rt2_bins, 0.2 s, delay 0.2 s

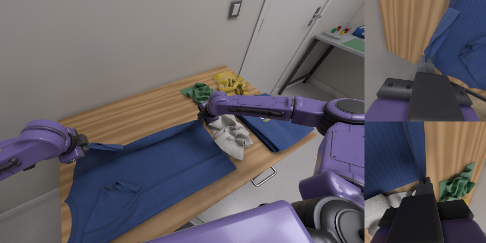R 564 -228 897, 42 12 -90, 87 23 43, 4. L 452 267 1009, 41 11 -90, -87 -23 -43, 3. Base. Head -14 52. Camera 123 -18 1486, 60 -15 -79, -24 -97 0

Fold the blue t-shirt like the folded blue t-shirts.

0 128 128 128 128 128 128 252 128 128 128 128 128 128 255 128 128 128 128 128
